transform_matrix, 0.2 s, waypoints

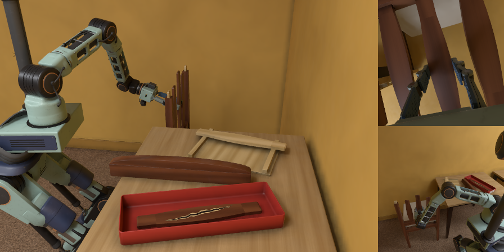R 469 465 738, 92 -15 -35, 16 99 0, 54. Base. Camera 560 -1117 1376, -2 90 -43, 100 1 -2
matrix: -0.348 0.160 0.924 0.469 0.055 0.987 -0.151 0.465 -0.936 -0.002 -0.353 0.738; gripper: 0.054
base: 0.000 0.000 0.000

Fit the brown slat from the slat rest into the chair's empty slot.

matrix: -0.348 0.159 0.924 0.469 0.055 0.987 -0.150 0.465 -0.936 -0.001 -0.352 0.733; gripper: 0.045
